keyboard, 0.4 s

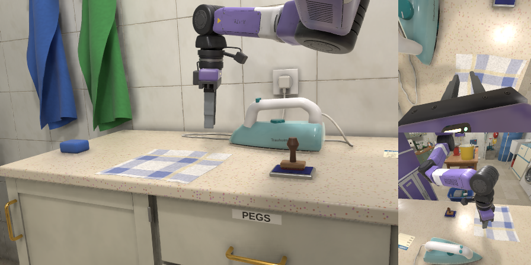R 21 142 907, -7 99 8, -16 7 -99, 31. Camera 239, -1 18 98, 100 6 0

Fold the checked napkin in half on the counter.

> a28 f13 w39 k3 e14 j7 x4
